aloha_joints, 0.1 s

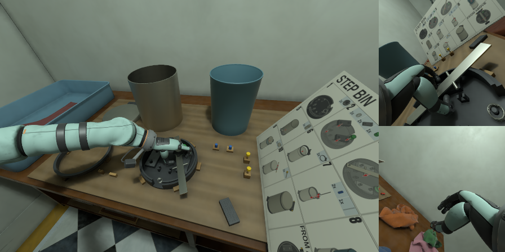R joints 90 133 -57 94 140 -52 3, 474 -550 1168, 50 0 -87, 87 -1 50, 30, tips 13 18 104, 18 61 105, 3 61 105. L joints 85 84 -80 114 138 -30 -36, 512 158 833, 2 -31 -95, -42 86 -29, 23, tips 14 -15 91, 14 -65 91, 6 -37 62. Torso joints 126. Base. Camera 237 24 1237, 73 24 -64, 25 -96 -8
[1.486, 1.465, -1.393, 1.992, 2.413, -0.516, -0.623, 0.29, 0.014, -0.015, 0.091, 0.014, -0.065, 0.091, 0.006, -0.037, 0.062, 1.573, 2.328, -1.001, 1.644, 2.437, -0.899, 0.055, 0.37, 0.013, 0.018, 0.104, 0.018, 0.061, 0.105, 0.003, 0.061, 0.105, 0.126, 0.000, 0.000, 0.000]

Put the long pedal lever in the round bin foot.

[1.484, 1.464, -1.385, 1.984, 2.428, -0.532, -0.627, 0.29, 0.014, -0.015, 0.091, 0.013, -0.065, 0.091, 0.006, -0.037, 0.062, 1.573, 2.328, -1.001, 1.644, 2.437, -0.899, 0.055, 0.37, 0.013, 0.018, 0.104, 0.018, 0.060, 0.105, 0.003, 0.060, 0.105, 0.126, 0.000, 0.000, 0.000]
